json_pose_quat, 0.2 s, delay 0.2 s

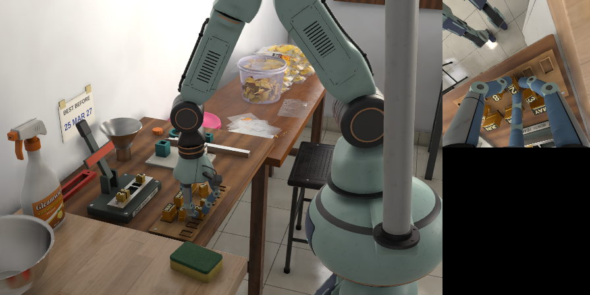R 339 66 35, -7 1 -100, 95 31 -7, 17, tips 0 -17 148, 12 7 146, -16 11 148. Base. Camera 105 1131 764, 15 -88 -46, -99 -17 0
{"arm": {"position": [0.339, 0.066, 0.035], "rotation": [0.033, -0.585, -0.810, 0.017], "gripper": 0.017, "thumb": [0.000, -0.017, 0.148], "index": [0.012, 0.007, 0.146], "middle": [-0.016, 0.011, 0.148]}, "base": [0.000, 0.000, 0.000]}

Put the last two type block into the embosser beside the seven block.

{"arm": {"position": [0.339, 0.067, 0.035], "rotation": [0.034, -0.585, -0.810, 0.017], "gripper": 0.000, "thumb": [0.000, -0.008, 0.142], "index": [0.004, 0.002, 0.140], "middle": [-0.004, 0.002, 0.139]}}
